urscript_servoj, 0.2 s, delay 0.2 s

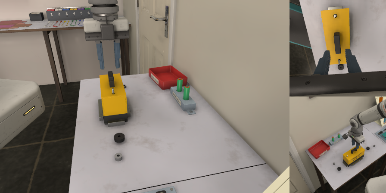R joints -33 12 126 0 43 -82, 392 214 979, -1 0 -100, 91 41 -1, 32. Torso joints 493. Base. Camera 605 -312 1182, -18 86 -49, 98 20 -1
servoj([-0.5731, 0.2009, 2.1926, -0.0001, 0.7545, -1.4244])
rq_move(182)
set_torso([0.493])
set_base([0.000, 0.000, 0.0000])

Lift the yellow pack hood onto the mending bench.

servoj([-0.5766, 0.2628, 2.2210, -0.0012, 0.6644, -1.4180])
